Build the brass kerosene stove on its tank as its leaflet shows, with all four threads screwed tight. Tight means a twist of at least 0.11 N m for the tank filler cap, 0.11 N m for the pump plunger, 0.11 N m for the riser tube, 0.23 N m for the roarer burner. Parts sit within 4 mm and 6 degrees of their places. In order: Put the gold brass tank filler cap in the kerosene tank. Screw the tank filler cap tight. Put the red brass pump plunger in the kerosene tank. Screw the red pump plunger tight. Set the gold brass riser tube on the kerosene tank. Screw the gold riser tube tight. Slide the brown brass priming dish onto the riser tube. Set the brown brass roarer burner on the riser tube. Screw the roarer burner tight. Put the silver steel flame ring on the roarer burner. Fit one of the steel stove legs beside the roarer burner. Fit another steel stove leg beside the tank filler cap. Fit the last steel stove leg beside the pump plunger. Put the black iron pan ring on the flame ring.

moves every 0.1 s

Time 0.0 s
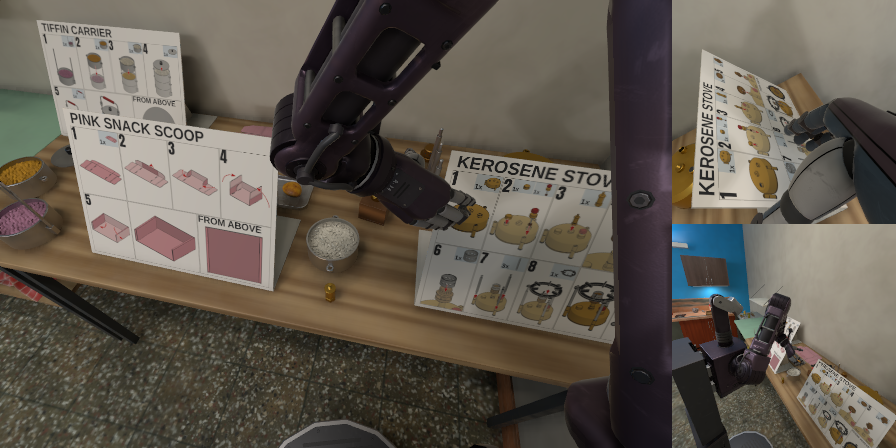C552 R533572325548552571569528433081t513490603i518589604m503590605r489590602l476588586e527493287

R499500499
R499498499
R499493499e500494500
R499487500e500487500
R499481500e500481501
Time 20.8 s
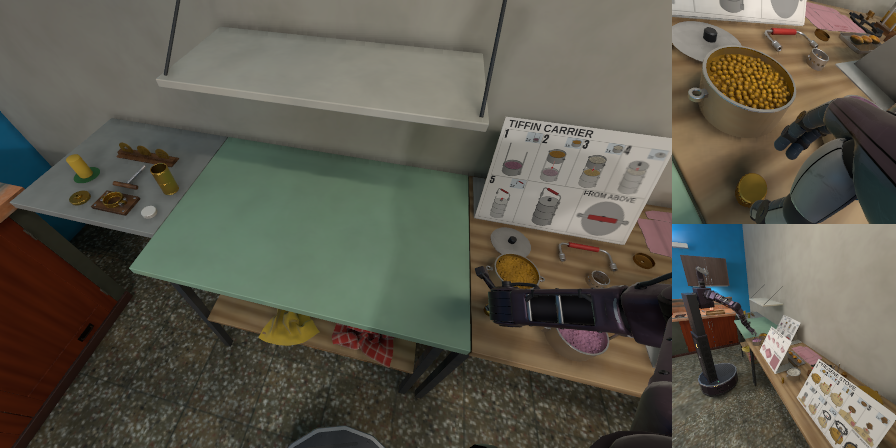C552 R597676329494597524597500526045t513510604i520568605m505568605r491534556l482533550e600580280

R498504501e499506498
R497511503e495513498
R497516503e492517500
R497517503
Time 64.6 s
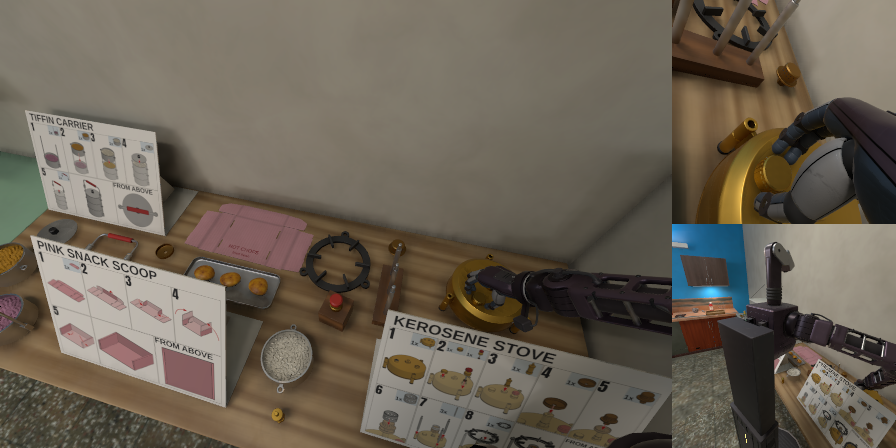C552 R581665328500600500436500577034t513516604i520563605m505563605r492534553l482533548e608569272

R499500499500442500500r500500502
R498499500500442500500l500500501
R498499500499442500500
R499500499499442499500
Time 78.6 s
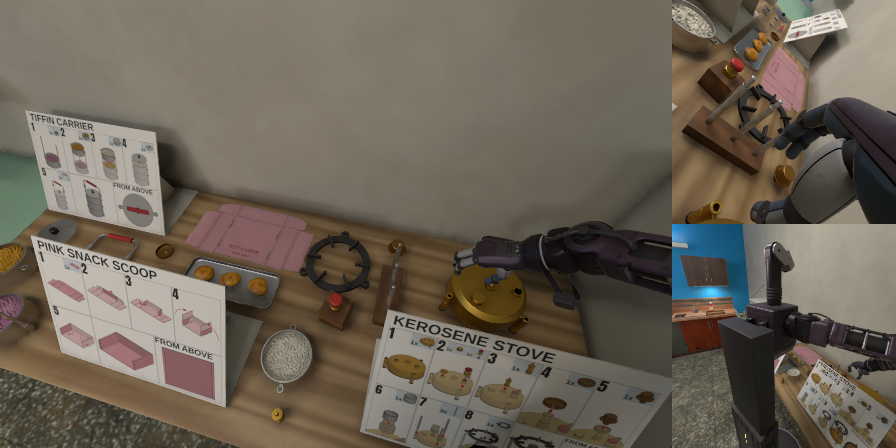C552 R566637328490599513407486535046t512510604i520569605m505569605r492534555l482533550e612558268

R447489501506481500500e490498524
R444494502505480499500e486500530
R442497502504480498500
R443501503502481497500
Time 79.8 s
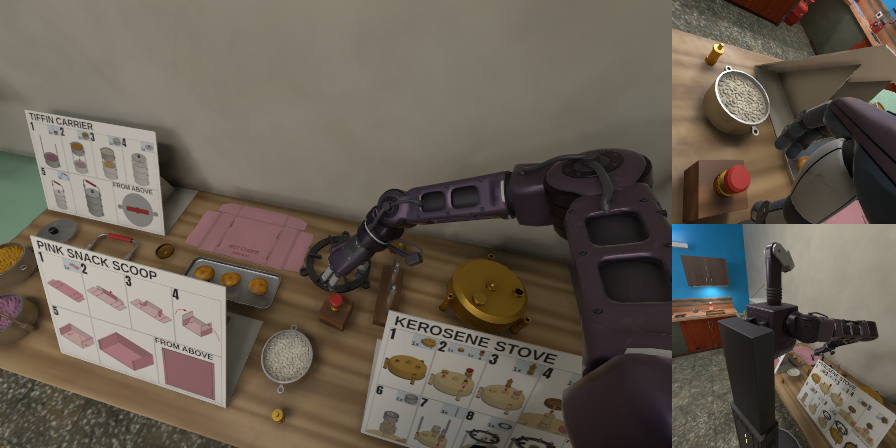C552 R504648328497600504411499455046t512510604i520569605m505569605r492534555l482533550e569565310

R487525497496489496500
R496515498498494498500
hold
R499500499
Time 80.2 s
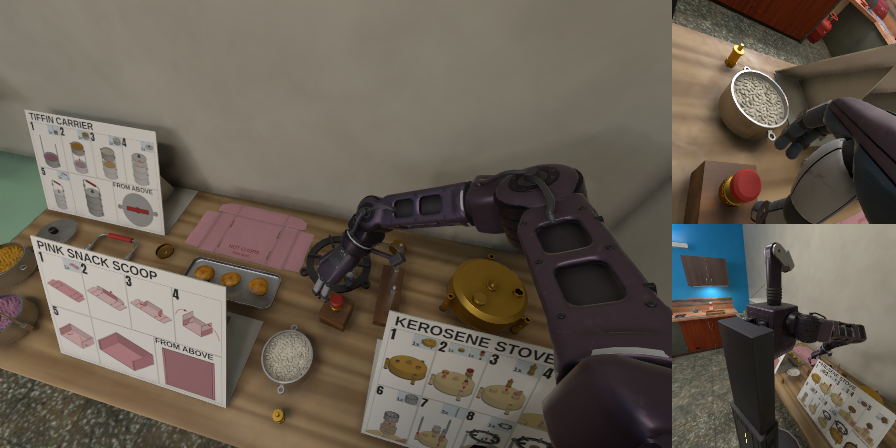C552 R501655328500600500416500446046t512510604i520569605m505569605r492534555l482533550e561571312

hold
R499501499
R499509499
R500517498
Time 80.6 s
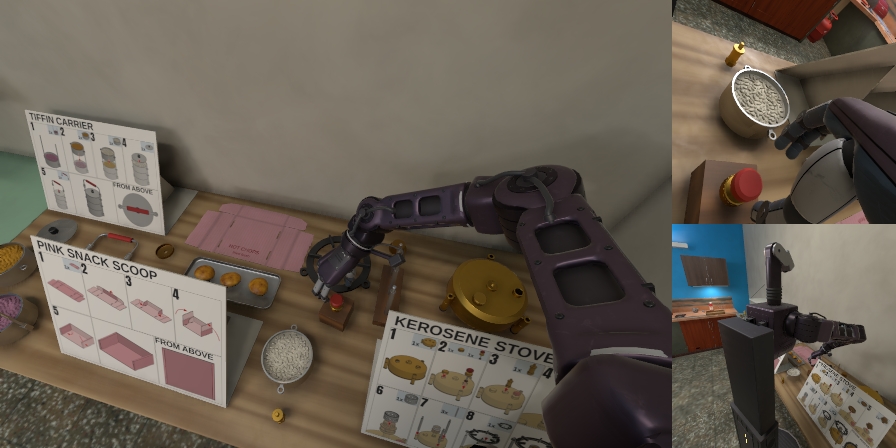C552 R501656328500600500416500446046t512510604i520569605m505569605r492534555l482533550e561572312

R499520498
R499520498t500502500
R499518499t501506500i500497500m500498500
R499515499t500503500m500497500
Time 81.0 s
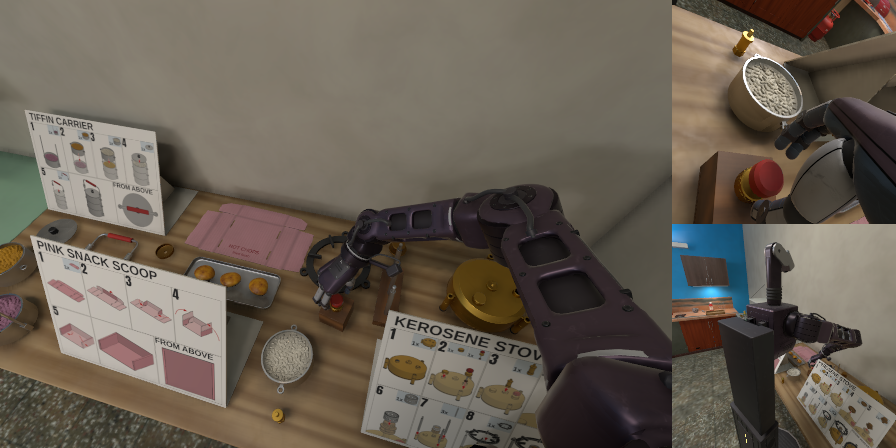C552 R501665327500600500416500446044t512512604i520568605m505568605r492534555l482533550e558579310

R499509499t501506500
Rt500500501i500500501m500500501
Rt500499500i500499500m500499500
Rt500504500i500494500m500494500
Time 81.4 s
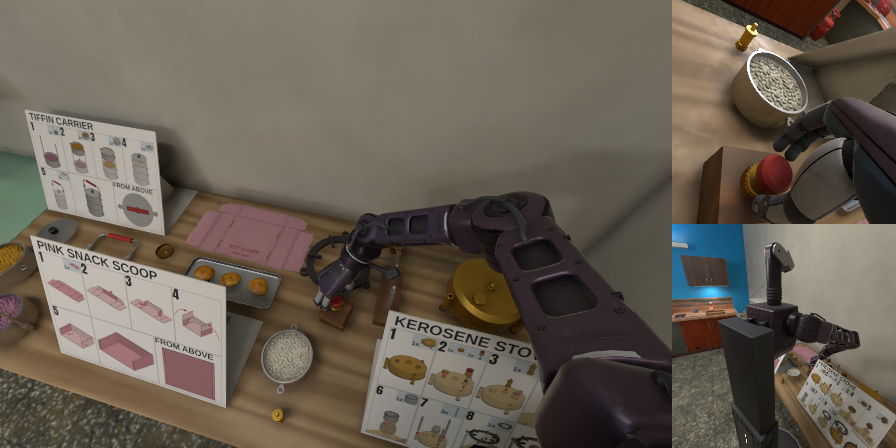C552 R501667327500600500416500446039t513514605i520566606m505566605r492534555l482533550e557581310

Rt500503500i500495500m500495500
Rt500506499i500497499m500498499r500500499
Rt500503500i500495500m500496500r499500500
Rt500504500i500495500m500495500
Rr500500501
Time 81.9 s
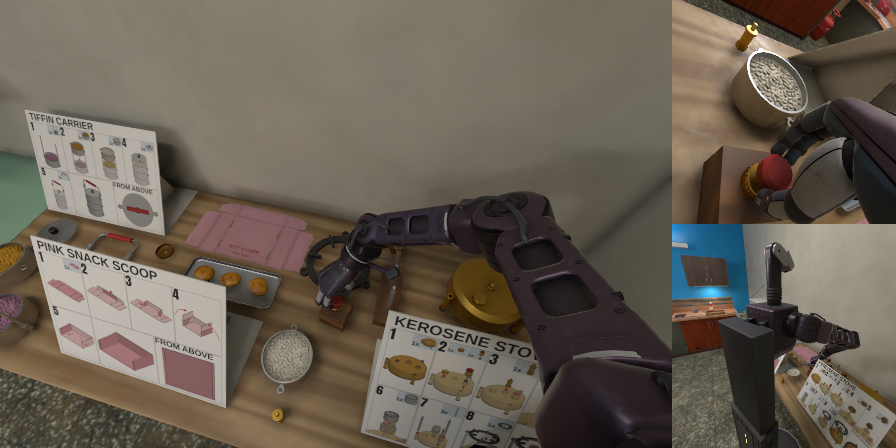C552 R501667327500600501416500446027t513519604i520559605m505559605r491534555l482533550e557581310

Rt500499500i500499500m500495500
Rt500504499i500497499m500498499
Rt501511497i499494498m500497498r500500498l500500498
Rt501517496i499493498m500495498l501500498
Rt501515496r500500497
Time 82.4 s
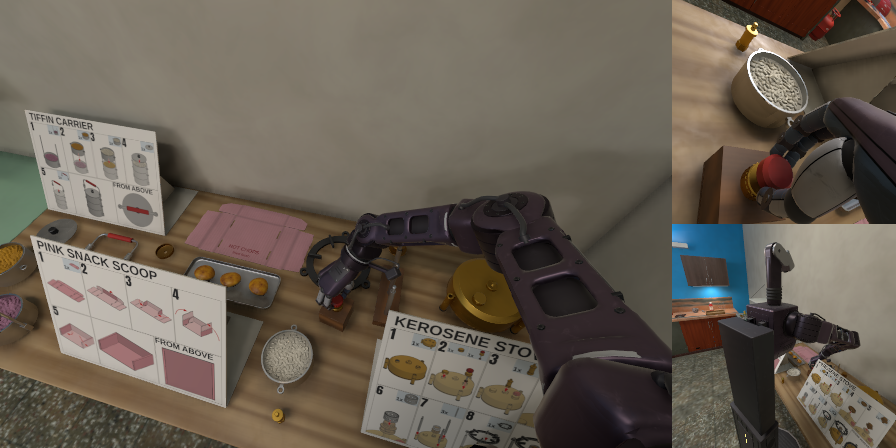C552 R501667327500600501416500446024t513521604i520557605m505557605r492534554l482533548e557581310

Ri499493498m500494498l501500498
Rr500500498
Rr500500498l500500498
Rr500500498l500500498
R500498499
R500490499r500500498l500501498
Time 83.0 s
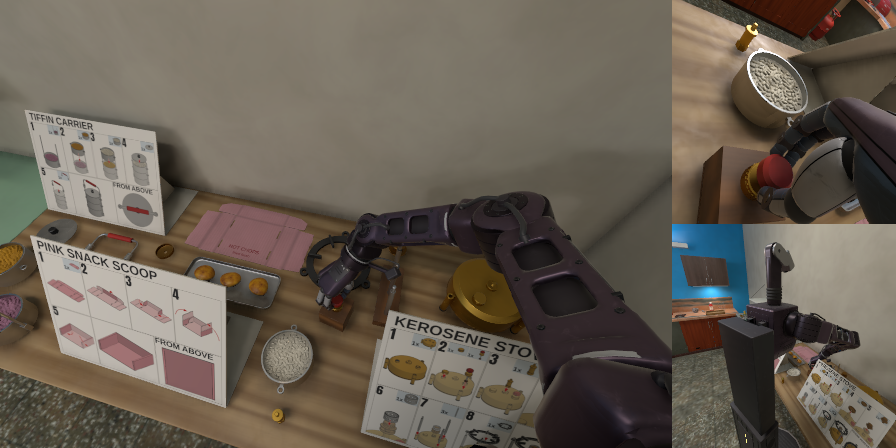C552 R501667327500600500416500446023t513521604i520557605m506557605r492533551l482533545e557580310

R499482499
R499477499
R499476499r500501498l500501499
R499475499
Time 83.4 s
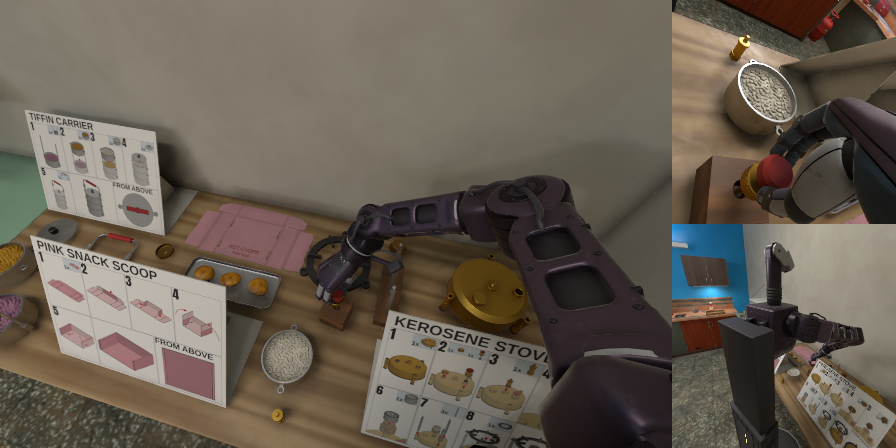C552 R501659327500600501416500446023t513521604i520557605m506557605r492534549l482534544e560574311

R499474499
R500468499
R502460500500502500500r499501499
R508452501500507501500
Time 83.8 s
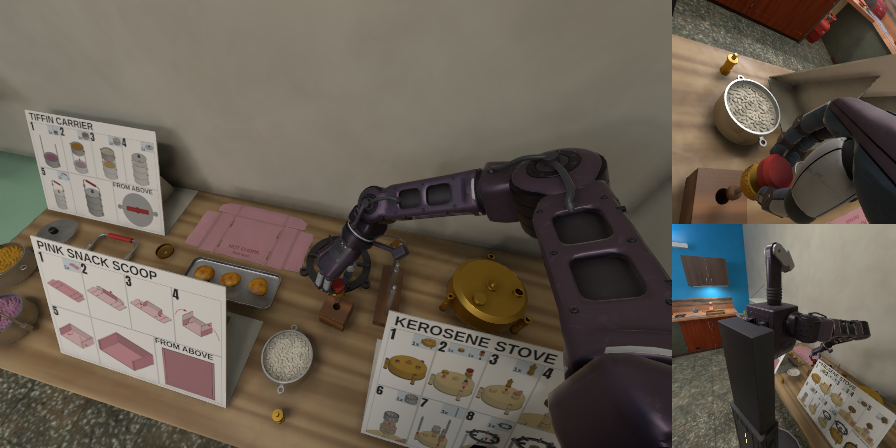C552 R501646327500600501415501447023t513521604i520557605m506557605r492535547l482535543e565564312

R514449501500512501500
R524452503500515501500
R533458505499515501500
R543470506499515501500
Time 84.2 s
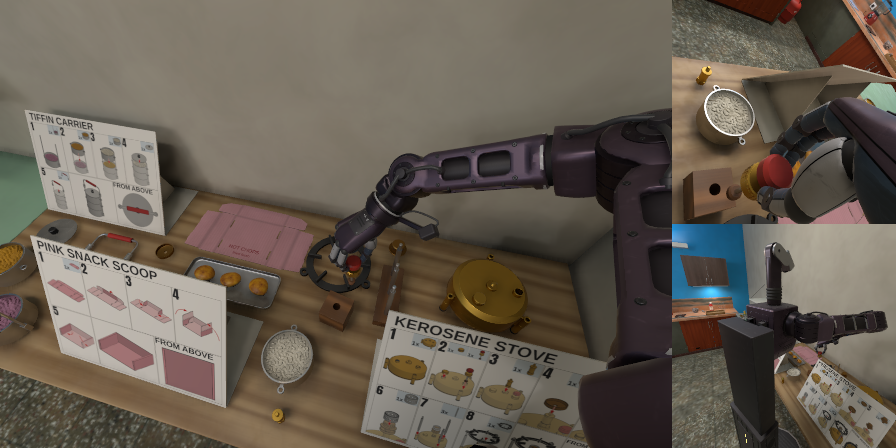C552 R511626329499600501407499464023t513521604i520557605m506557605r491535547l482535543e579550307

R550481508499515501500
R553490508500515500500
R554495507500516500500
R554500505499516500500
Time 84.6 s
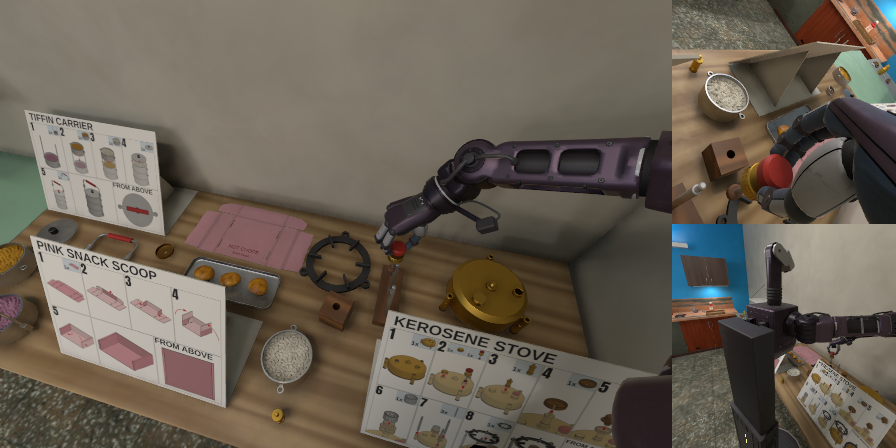C552 R532621333498600501401498486023t513521604i520557605m506557605r491535547l482535543e594547294

R555504504499516500500
R555509503499516499500
R554511501500517499500
R554511500500517499500
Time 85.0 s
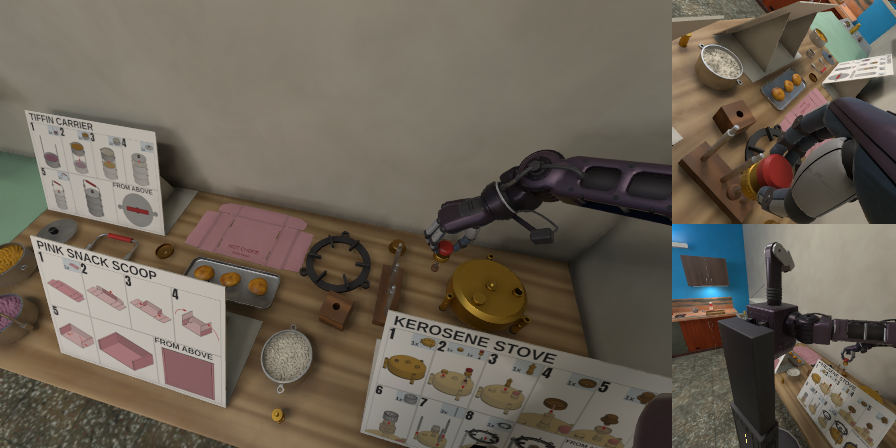C552 R555624334498600501401498510023t513521604i520557605m506557605r491535547l482535543e605551282

R554511498500517499500
R555510497499517499500
R555508497499517499500
R554508497500517499500
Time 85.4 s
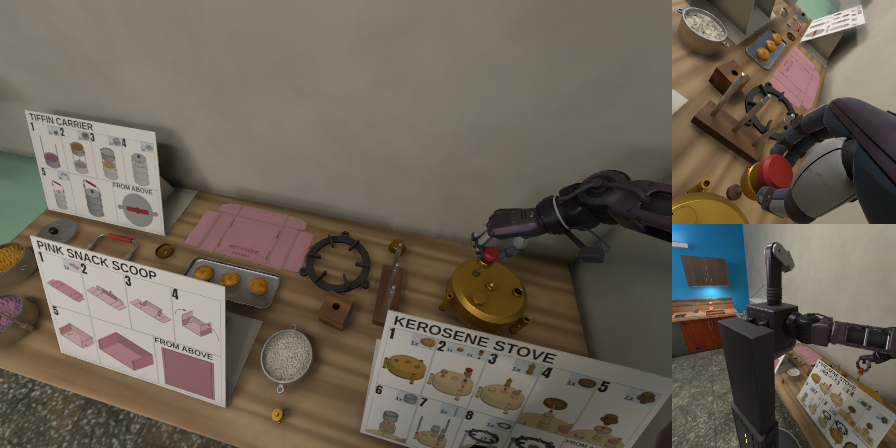C552 R578629334498600500406498533023t513521604i520557605m506557605r491535547l482535543e610554271

R553509496500517499500
R551513496500518498500
R546517496499517498500t502514497m499493498r500501500
R533521497500514498500
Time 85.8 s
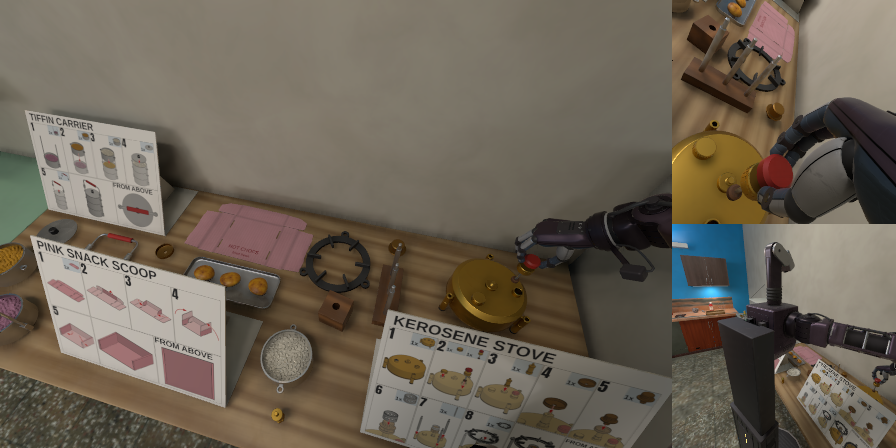C552 R600634333500600500417500556023t513521604i520557605m505557605r491535547l482535543e612556266

R518521499500510499500
R506513499500506499500
R500504500
hold
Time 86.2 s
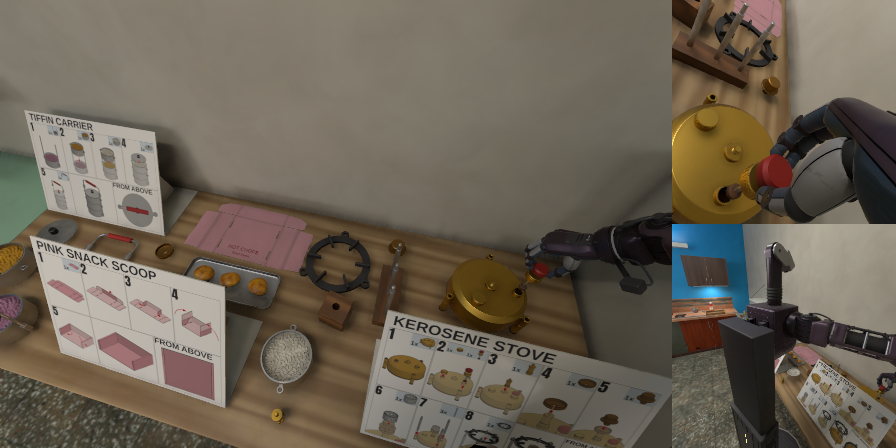C552 R605640332500600500423500564023t513521604i520557605m505557605r491536547l482535543e612558267

hold
R499499499
hold
R499500499
R498503499
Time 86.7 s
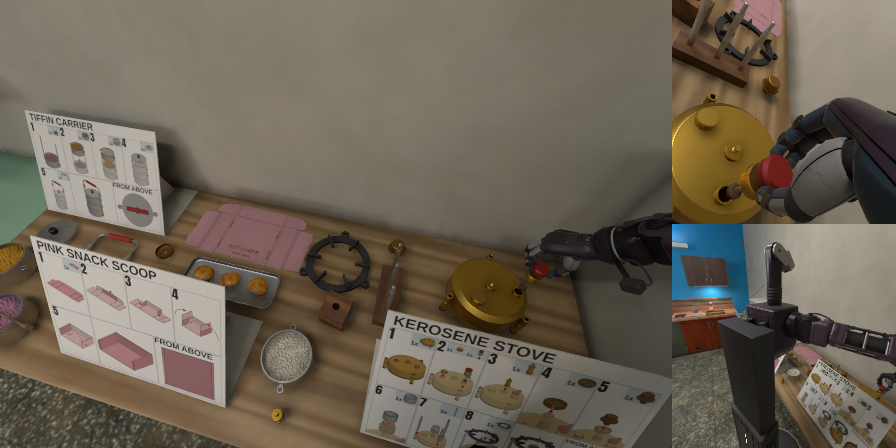C552 R605640332501600500423501564023t513521604i520557605m505557605r491536547l482535543e612558267

R498504500
R498505500
R499505499
R498505499
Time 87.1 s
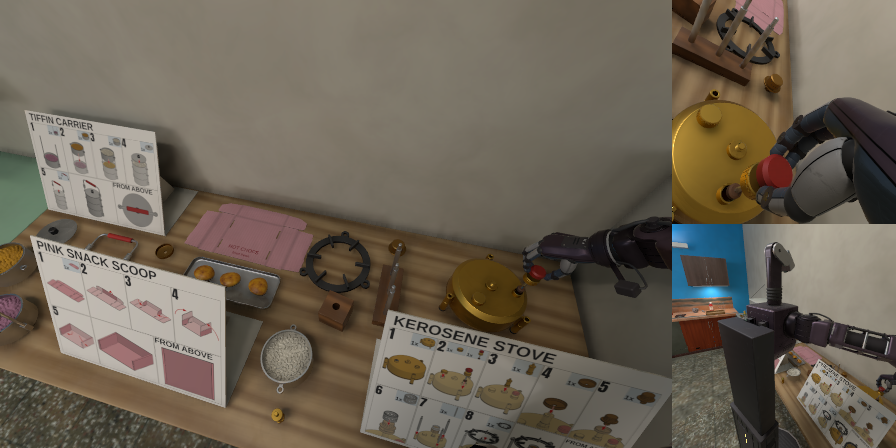C552 R605643332501600500423501564023t513521604i520557605m505557605r491536547l482535543e611559268

R498505499
R498505499
R499505499
R499504500500500499500t500514496m500494498
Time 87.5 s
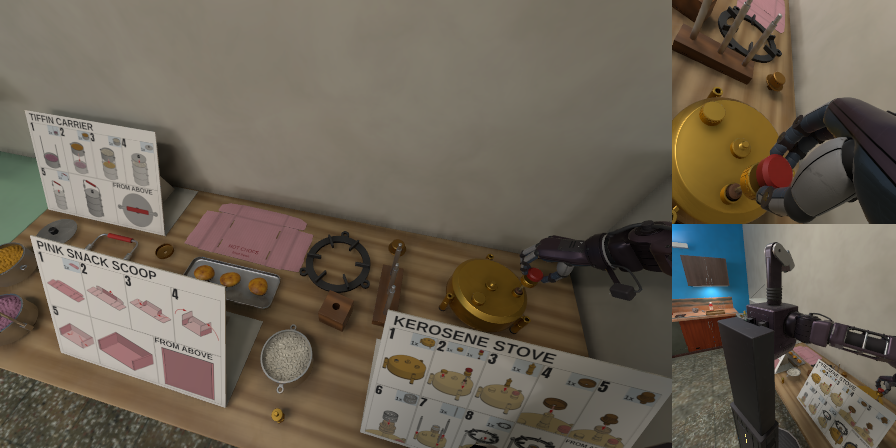C552 R605645332501600500423501564023t513521604i520557605m505557605r491536547l482535543e611560269

R499505500
R499505499
R499505499
R498505500
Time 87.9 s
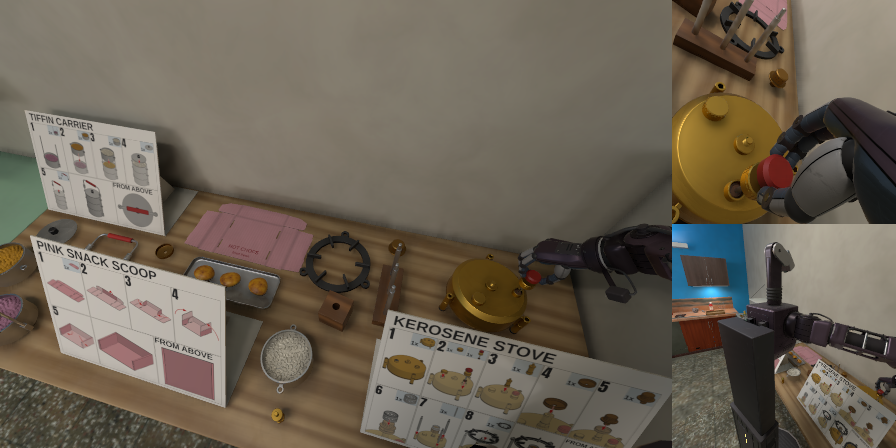C552 R605648332501600500423501564023t513521604i520557605m505557605r491536547l482535543e610561270

R498505500
R499505499
R499505499
R499505499
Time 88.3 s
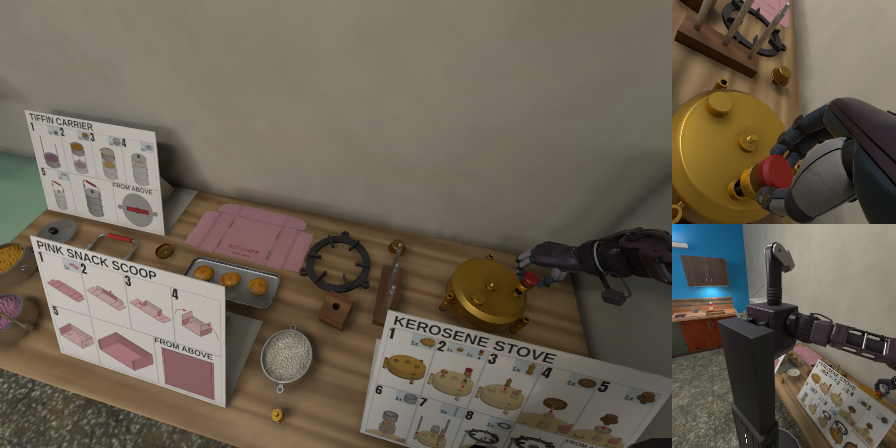C552 R605650332501600500423501564023t513521604i520557605m505557605r491536547l482535543e610563271

R499505500
R499505499
R498504499
R499505499
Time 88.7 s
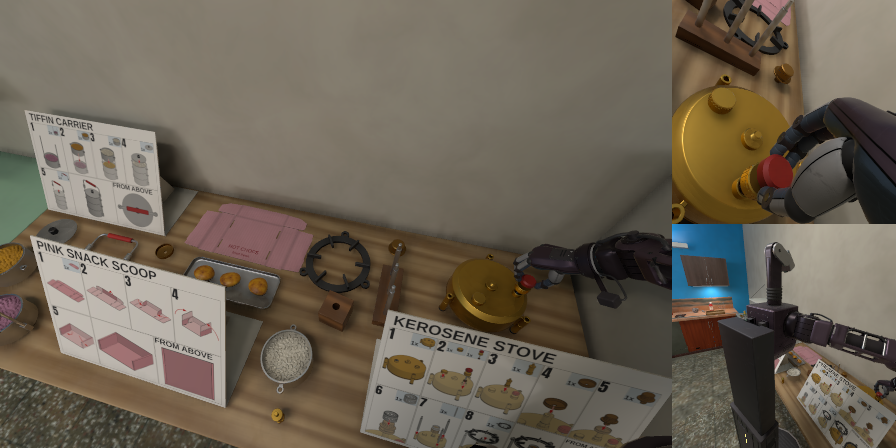C552 R604653332501600500423501564023t513521604i520557605m505557605r491536547l482535543e609564272

R499505499
R499505500
R498505500
R498505499
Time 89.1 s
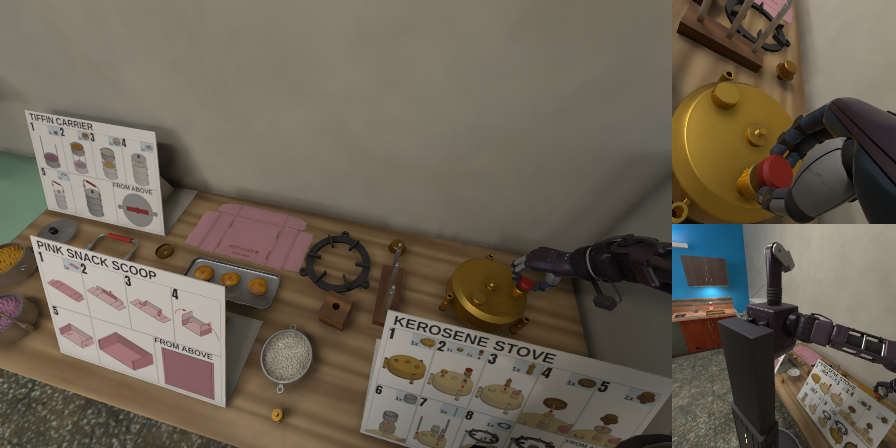C552 R604655332501600500423501564023t513521604i520557605m505557605r491536547l482535543e608566273

R499505499500500500500
R499505499
R499505500
R499503500
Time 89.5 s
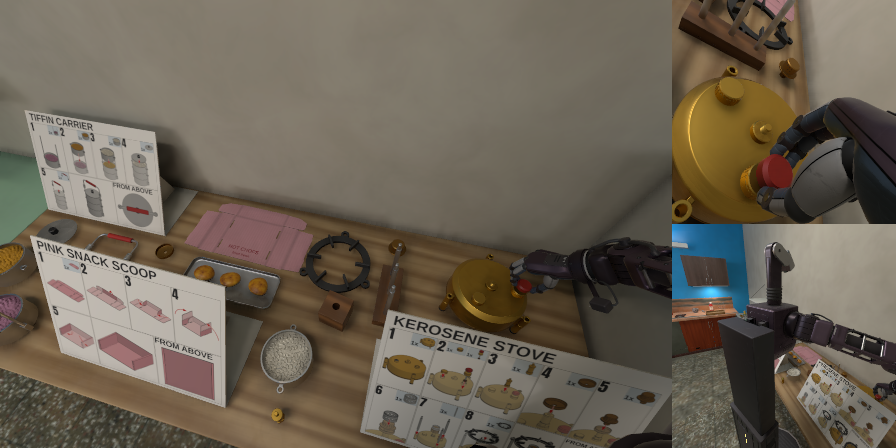C552 R605658332501600500423501564023t513521604i520557605m505557605r491536547l482535543e607568274

hold
R499499500
hold
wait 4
R499499500500507501500
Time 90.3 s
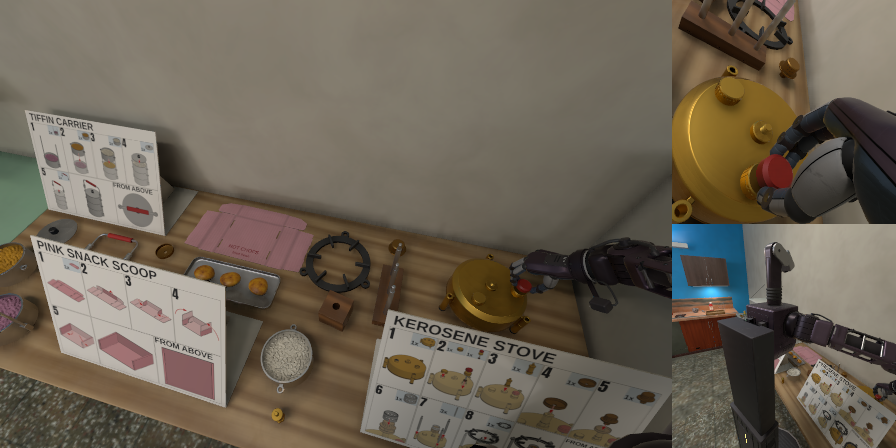C552 R605658332501600500423501564023t513521604i520557605m505557605r491536547l482535543e607568275

R499500500500517501500
R499500500500534501500
R499499500500548500500
R498499501501556500500
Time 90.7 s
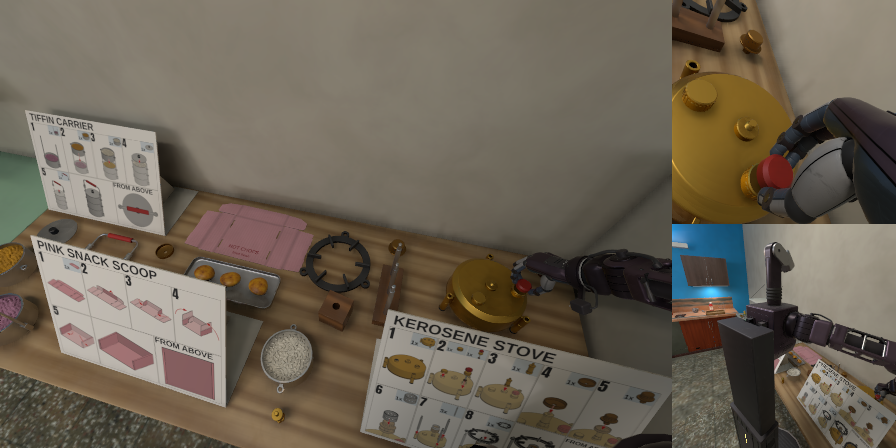C552 R605658332500600499456501590023t512521604i520557605m505557605r491536547l482535543e610565269

R499499502501558500500e502487500
R499499502501558500500
R499499501499557500500e497508505
R499499500499558499500
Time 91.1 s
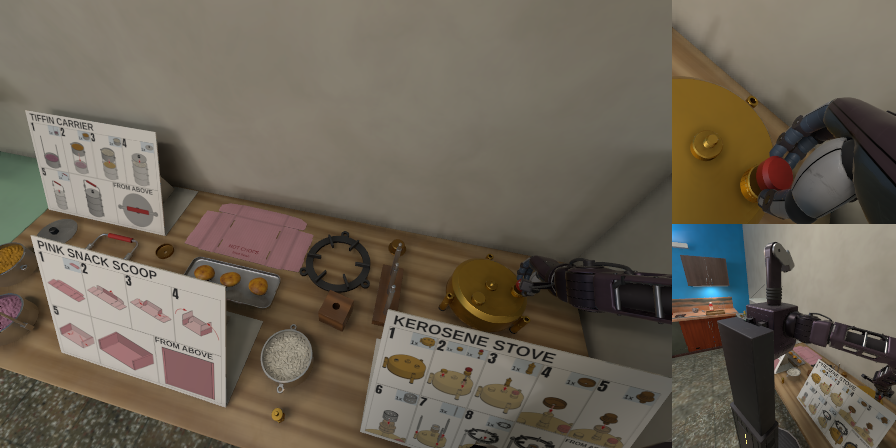C552 R605658333499600501536500593023t511520604i520556605m505556605r491536547l482535543e611562270

R499500500499558499500t503516496i499495499
R499500500500558499500
R499499501500558500500
R499500501500559500500e476510535
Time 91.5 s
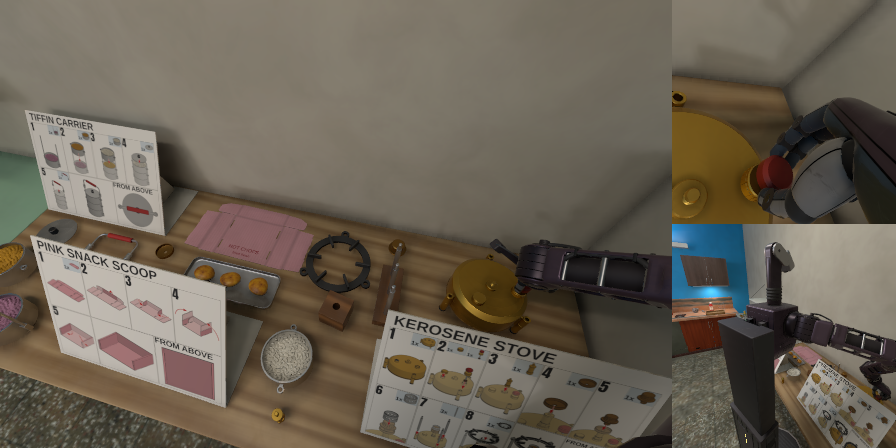C552 R605658332500600501593500536023t512521604i520557605m505556605r491536547l482535543e605567279

R499500501499558500500
R499500500499558499500e472507533
R499500500499555500500t502512497i500495499m500496498e470504533
R499500501500542500500t500504500i500498500m500499500
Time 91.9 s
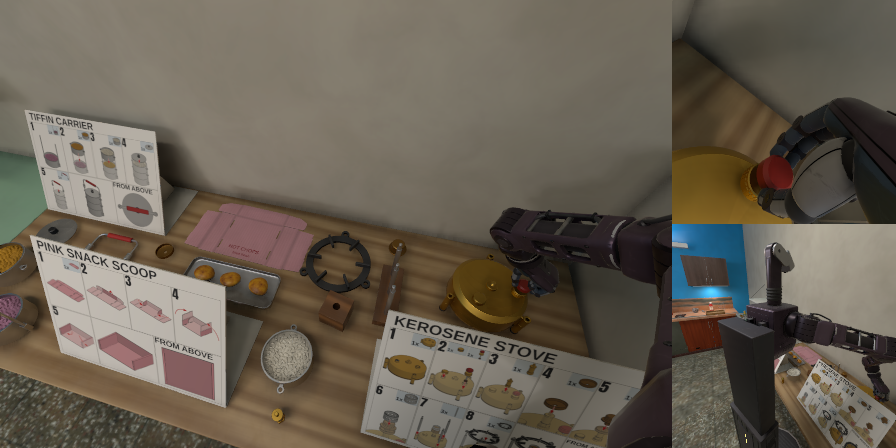C552 R605658332500600500591500458023t512521604i520557605m505556605r491536547l482535543e594570292

R499500501500526500500t500499500i500501500m500501500e484503514
R499500500500505500500t501496500i499503500m500503500
R499500500500488500500t501495500i499505500m500504500
R499499500500469500500i500504500
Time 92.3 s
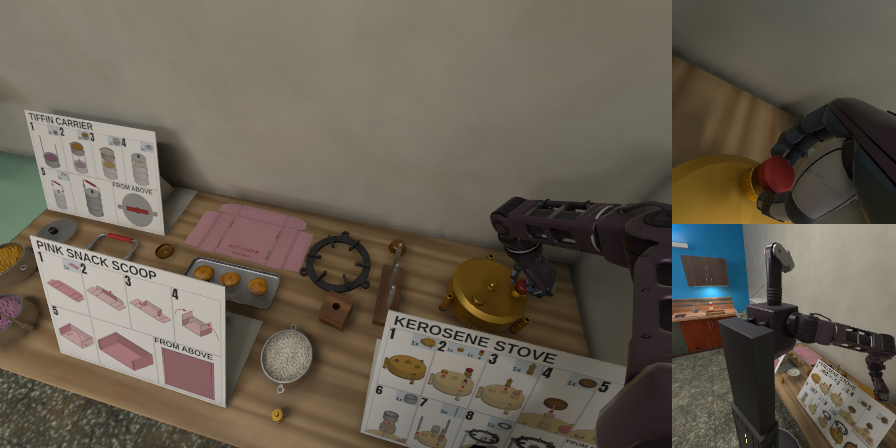C552 R605658332500600500583500445030t511517604i519560605m505560605r491536547l482535543e591570295

R499499499500455500500m500503500r500500501l500500501e519484484
R499499498500447500500t501499500r500499504l501498502
R498500498501447501500t501500500i500501500r500499503l500499504e527497468
R498500499501446501500r500499505l500499503
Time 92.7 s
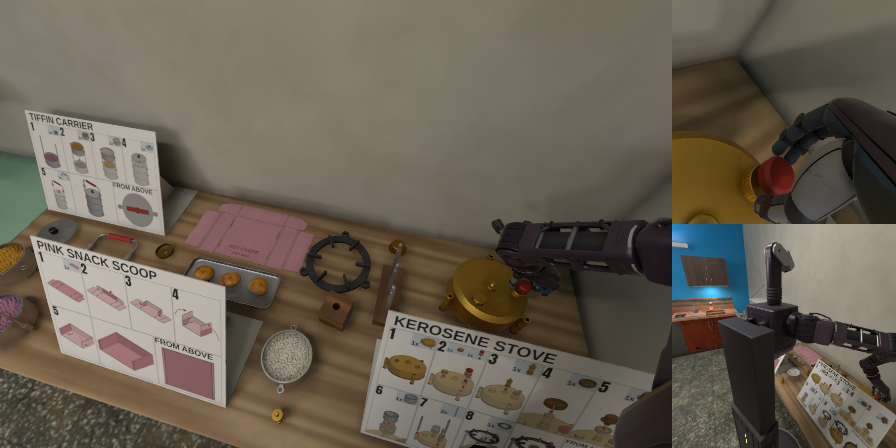C552 R605658332500600500599500511035t512515604i520562605m505563605r491535550l482533545e600565287

R500499499501446500500r500500503e526501460
R500499500501446500500m501500500l500500501
R500499500501447500500r500500502l500500501
R499499500501447500500l500500501
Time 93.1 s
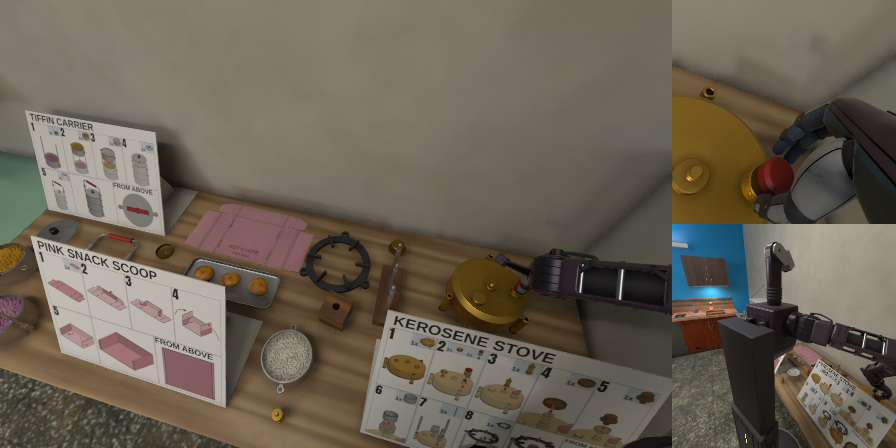C552 R604658333500600500564500577035t512515604i520563605m505563605r492535553l482533547e609565273

R500499499500447500500l500500501
R500499499500446500500l501500501
R500499500501446501500r500499501l501500501
R501499501501447501500l501500501
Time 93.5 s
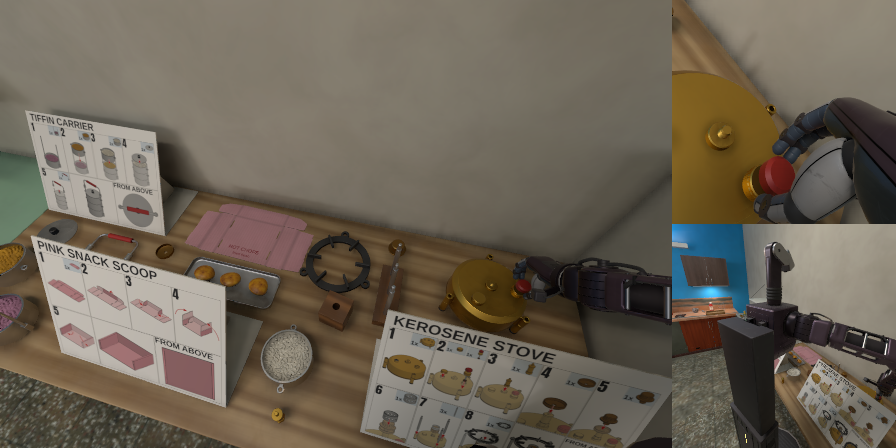C552 R604658332500600500493500600035t512515604i520563605m506563605r492534555l482533549e611563268

R501498501501447500500l500500501e494509514
R500498501500446500500
R500500498499449500500i500495500m500495500l500500501
R499499499499461500500
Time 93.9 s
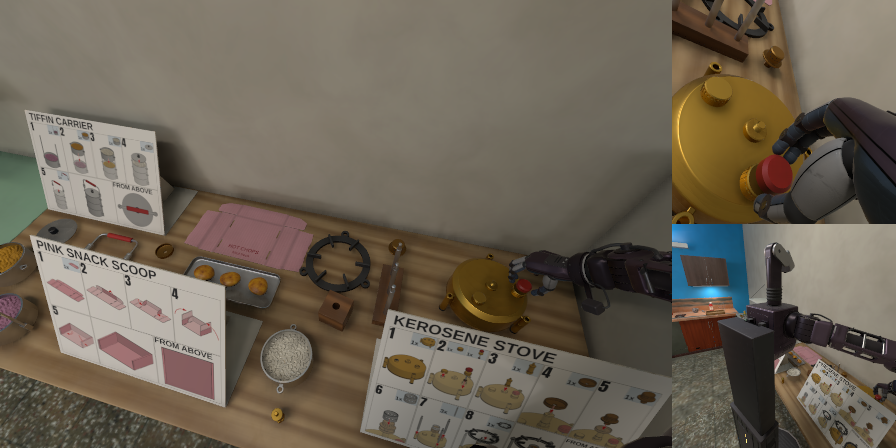C552 R604658332500600500427500568034t512515604i520562605m506562605r492534555l482533550e607567275

R499499500500476500500m500495500
R499499500500495500500i500495500m500495500
R499499500500512500500t501505500i500498500m500499500
R499499499500532500500t501511498i500496499m499497498r500500498l500500498
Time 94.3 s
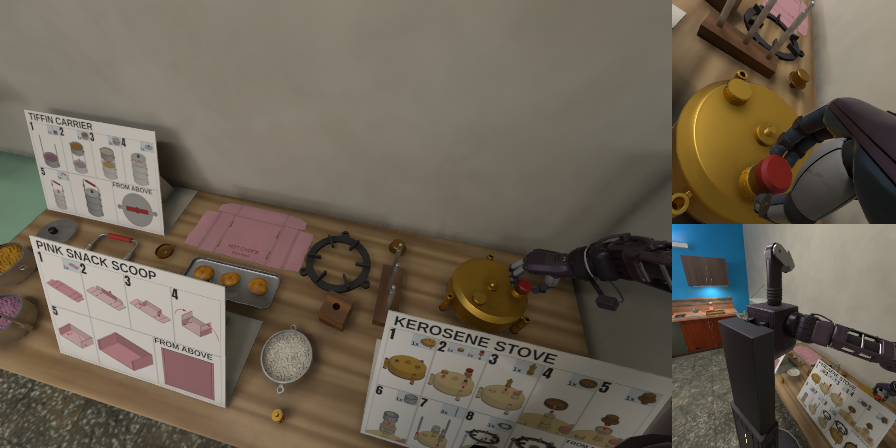C552 R605658332500600500418500558028t512516604i520557606m506557605r492534555l482533550e605568277

R499499499500546500500t501516497i499494498m499495498
R499499499500553500500r500500497l501500498
R498498499501554500500t503514497i499492498m500493498l501501498
R498498500501554500500i499491498r500500498
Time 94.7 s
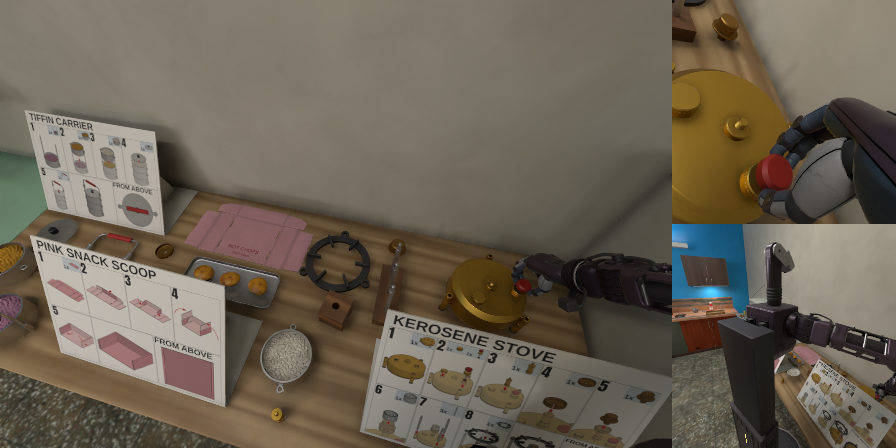C552 R605658333500600500473500596023t511520604i520557605m505556605r492534553l482533548e610563269

R498499501500555500500r500500498l500500498e501501496
R498499500500554500500r500500498l500500498
R498499499499553500500
R498499500500554500500t504515496i499493498r500500498l500500498
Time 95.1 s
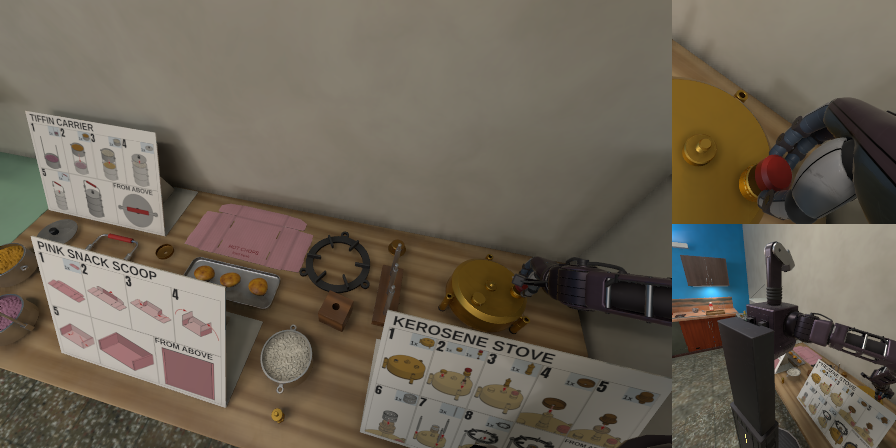C552 R605659332500600500548500588023t511520604i520556605m505555605r492534550l482534545e610565269

R497499500500554500500
R497499501500554500500e483510530
R497499501500554500500r500501498l500501499
R498498502500554499500e477507534
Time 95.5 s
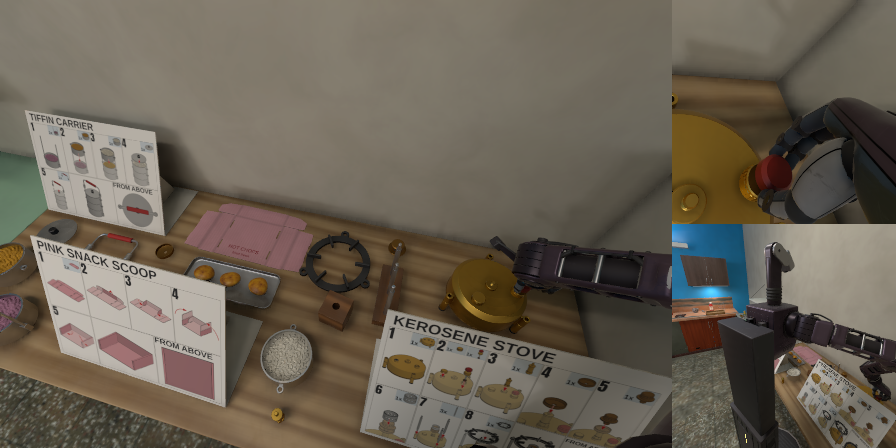C552 R605658332499600501595500531023t511520604i520556605m505555605r492534549l482534544e604568280

R498499502499555499500
R498499501499555500500e472505534
R498499501500552500500t504511498i499494499m500496499r500501500e471502533
R498498502500540500500t501504500i500498500m500499500
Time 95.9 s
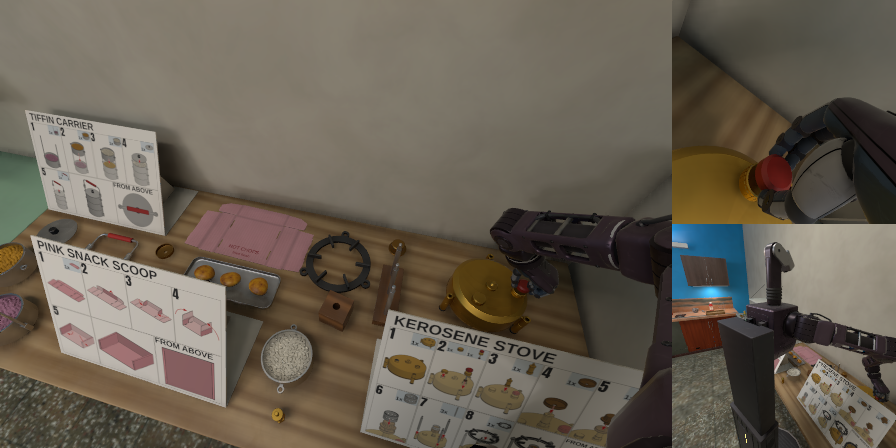C552 R605658332500600500590500457023t511520604i520556605m505555605r492535548l482535543e594570292

R498499502500525500500t500499500i500501500m500501500r500499500e484502515
R499499502500506500500t500496500i500503500m500503500r500499500
R499499502501489500500t501495500i500505500m500504500
R499499501501469500500
